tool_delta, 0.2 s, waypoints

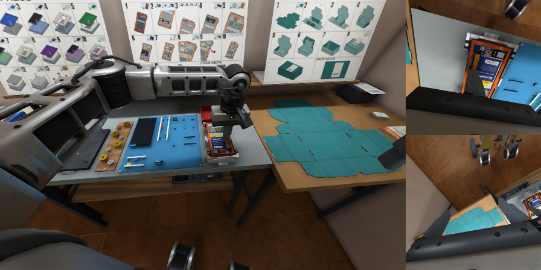R 317 160 98, 0 100 0, -97 0 26, 110. L 83 363 353, 0 100 1, -100 0 -9, 0. Base. Head 15 45. Camera 407, 0 71 71, 100 0 0

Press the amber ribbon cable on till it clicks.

R500500500 L500500504 B500500500
